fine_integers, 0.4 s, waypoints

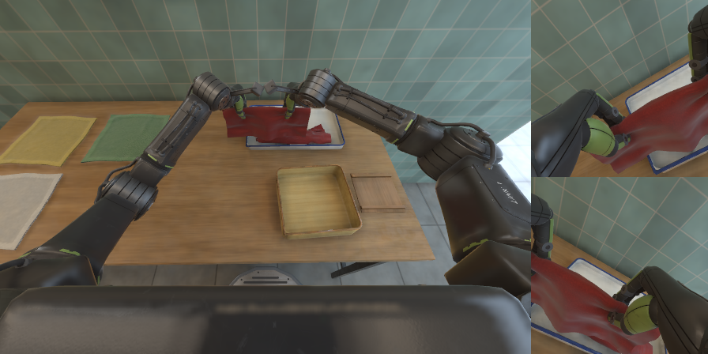R 627 -74 157, 18 14 -97, 98 -1 18, 1, tips 16 32 125, 24 50 126, 7 46 125, -10 43 56, -22 41 51. L 631 76 149, 18 -16 -97, -98 0 -18, 0, tips 16 -35 125, 25 -50 125, 6 -46 124, -10 -43 56, -22 -42 51. Base. Head 0 57. Camera 95 0 585, 54 0 -84, 0 -100 0
62711,-7394,15690,21826,21952,3498,127,1584,3186,12525,2430,5033,12576,748,4592,12531,-1047,4327,5632,-2154,4140,5104,63107,7587,14927,-21800,22113,-3750,0,1607,-3521,12457,2496,-4954,12548,633,-4641,12432,-1041,-4327,5605,-2176,-4165,5101,0,0,0,-16,9987

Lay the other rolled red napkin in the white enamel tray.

62742,-7448,15698,21784,22088,3482,9,1680,5307,11830,2082,3951,12166,547,3882,12136,-1070,4353,5605,-2167,4124,5242,63140,7562,14959,-21855,22125,-3662,0,1667,-5410,11782,2165,-4086,12190,556,-4128,12099,-972,-4285,5574,-2134,-4166,5100,279,-1247,1,-102,9965
